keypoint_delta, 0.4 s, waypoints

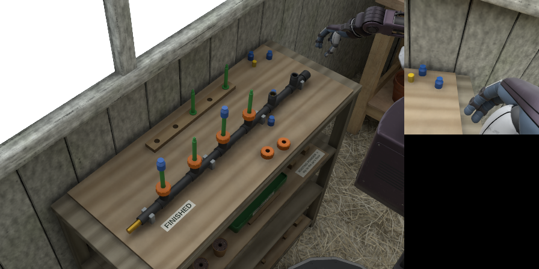R 400 949 1241, -38 92 -13, -31 0 95, 37, tips 13 14 104, 20 64 105, 5 64 106, -9 34 55, -18 33 50. Base. Camera 1960, 0 74 67, 100 -1 0

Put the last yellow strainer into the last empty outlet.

R367517530580515508530514488t499499500i500500500m500500500r500500500l501500499 B500500500
